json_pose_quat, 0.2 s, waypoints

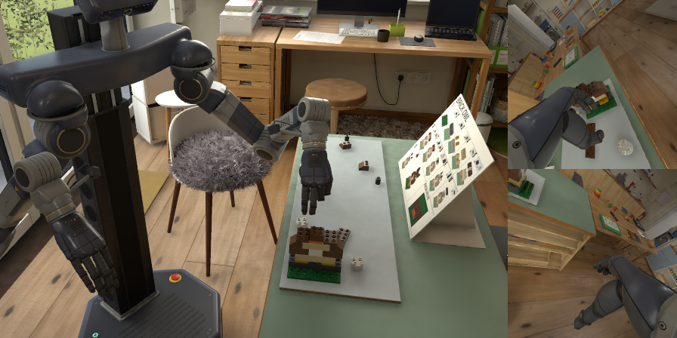R 334 -329 895, 0 0 -100, 100 1 0, 96, tips 15 -12 123, 21 106 124, 4 106 125, -13 107 122, -28 104 102. L 523 170 886, 1 0 -100, -63 77 0, 42, tips 15 -18 124, 24 -75 125, 6 -75 125, -10 -41 64, -22 -39 57. Base. Camera 1083 -692 1601, -56 65 -51, 76 65 0
{"right": {"position": [0.334, -0.329, 0.895], "rotation": [0.000, -0.704, -0.710, 0.000], "gripper": 0.096, "thumb": [0.015, -0.012, 0.123], "index": [0.021, 0.106, 0.124], "middle": [0.004, 0.106, 0.125], "ring": [-0.013, 0.107, 0.122], "little": [-0.028, 0.104, 0.102]}, "left": {"position": [0.523, 0.170, 0.886], "rotation": [0.004, -0.337, 0.941, -0.001], "gripper": 0.042, "thumb": [0.015, -0.018, 0.124], "index": [0.024, -0.075, 0.125], "middle": [0.006, -0.075, 0.125], "ring": [-0.010, -0.041, 0.064], "little": [-0.022, -0.039, 0.057]}, "base": [0.000, 0.000, 0.000]}

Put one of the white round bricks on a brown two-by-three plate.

{"right": {"position": [0.335, -0.329, 0.895], "rotation": [0.001, -0.704, -0.710, 0.001]}, "left": {"position": [0.495, 0.196, 0.848], "rotation": [0.000, -0.370, 0.929, 0.003], "thumb": [0.015, -0.019, 0.124], "ring": [-0.010, -0.040, 0.065], "little": [-0.021, -0.039, 0.059]}}
